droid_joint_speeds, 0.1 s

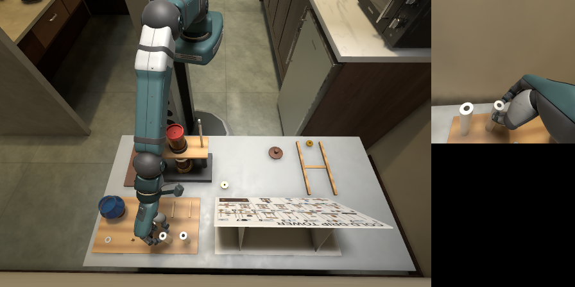R joints 85 65 66 7 34, 155 -753 115, 35 -14 -93, -37 -93 0, 7, tips 15 31 124, 16 62 125, 7 45 63. Torso joints 637. Base. Camera 336 -812 787, -12 52 -85, 97 22 -1

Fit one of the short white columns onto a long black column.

[-0.01, -0.21, 0.11, 0.10, 0.01, 1.00, 0.000, 0.000, 0.000, 0.000, 0.000, 0.000, 0.000, 0.000, 0.000, -0.001, 0.000, 0.000, 0.00]
